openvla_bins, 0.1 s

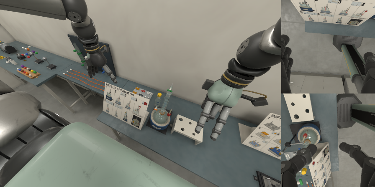R 249 70 367, -5 70 71, -45 62 -64, 40, tips 0 -30 145, 23 103 129, 0 28 146, -23 102 129. L -205 -93 520, 0 64 77, 90 33 -28, 126, tips 0 76 145, 23 -74 147, 0 -74 147, -23 -74 147. Base. Camera 829, 0 -64 -77

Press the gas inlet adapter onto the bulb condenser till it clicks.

done
